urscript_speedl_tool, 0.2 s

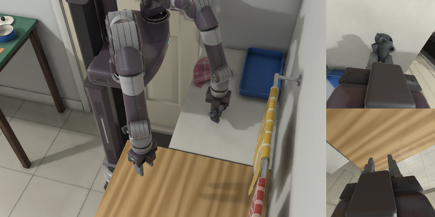R -109 1117 709, 0 100 -1, -64 -1 -77, 40. L 180 1203 1030, 1 100 0, -95 1 32, 19. Base. Camera 2070, -3 75 66, 100 4 0

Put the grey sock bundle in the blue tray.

speedl(in_tool([-0.001, 0.001, 0.000, 0.00, 0.00, 0.00]), a=5) # right
rq_move(145) # right
speedl(in_tool([-0.145, -0.049, -0.129, 0.01, 0.01, -0.55]), a=5) # left
rq_move(205) # left
set_base([0.000, 0.000, 0.00])
